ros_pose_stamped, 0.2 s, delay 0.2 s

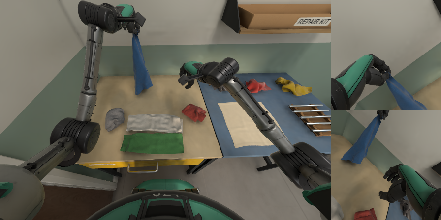R 543 -90 982, 33 11 -94, 89 28 35, 42, tips 14 18 124, 21 75 125, 4 75 125, -13 76 122, -28 77 109. L 684 129 1135, 60 -9 -79, -79 11 -61, 0, tips 15 -47 121, 25 -53 125, 4 -55 125, -13 -49 122, -28 -51 109. Base. Head 0 46. Camera 127 0 1303, 61 0 -79, 0 -100 0
right_pose: {position: {x: 0.5426, y: -0.0897, z: 0.9815}, orientation: {x: 0.581, y: 0.794, z: 0.144, w: 0.105}}
right_gripper: {position: 0.0416}
right_thumb: {thumb_x: 0.0145, thumb_y: 0.0185, thumb_z: 0.1243}
right_index: {index_x: 0.0211, index_y: 0.0752, index_z: 0.1253}
right_middle: {middle_x: 0.0038, middle_y: 0.0749, middle_z: 0.1253}
right_ring: {ring_x: -0.0130, ring_y: 0.0756, ring_z: 0.1218}
right_little: {little_x: -0.0277, little_y: 0.0772, little_z: 0.1095}
left_pose: {position: {x: 0.6842, y: 0.1286, z: 1.1345}, orientation: {x: -0.622, y: 0.714, z: -0.246, w: 0.207}}
left_gripper: {position: 0.0000}
left_thumb: {thumb_x: 0.0151, thumb_y: -0.0469, thumb_z: 0.1213}
left_index: {index_x: 0.0247, index_y: -0.0533, index_z: 0.1252}
left_middle: {middle_x: 0.0038, middle_y: -0.0555, middle_z: 0.1251}
left_ring: {ring_x: -0.0127, ring_y: -0.0493, ring_z: 0.1219}
left_little: {little_x: -0.0278, little_y: -0.0510, little_z: 0.1094}
base: {forward: 0.0000, left: 0.0000, turn_left: 0.000}
head: {pan: 0.000, tilt: 0.803}

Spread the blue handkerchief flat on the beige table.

right_pose: {position: {x: 0.5426, y: -0.0896, z: 0.9818}, orientation: {x: 0.581, y: 0.794, z: 0.144, w: 0.105}}
right_gripper: {position: 0.0415}
right_thumb: {thumb_x: 0.0146, thumb_y: 0.0182, thumb_z: 0.1243}
right_middle: {middle_x: 0.0038, middle_y: 0.0750, middle_z: 0.1252}
right_ring: {ring_x: -0.0129, ring_y: 0.0749, ring_z: 0.1218}
right_little: {little_x: -0.0277, little_y: 0.0773, little_z: 0.1095}
left_pose: {position: {x: 0.6841, y: 0.1286, z: 1.1348}, orientation: {x: -0.622, y: 0.714, z: -0.245, w: 0.207}}
left_thumb: {thumb_x: 0.0190, thumb_y: -0.0681, thumb_z: 0.1100}
left_index: {index_x: 0.0200, index_y: -0.0380, index_z: 0.1178}
left_middle: {middle_x: 0.0042, middle_y: -0.0481, middle_z: 0.1212}
left_ring: {ring_x: -0.0127, ring_y: -0.0501, ring_z: 0.1219}
base: {forward: 0.0000, left: 0.0001, turn_left: 0.000}
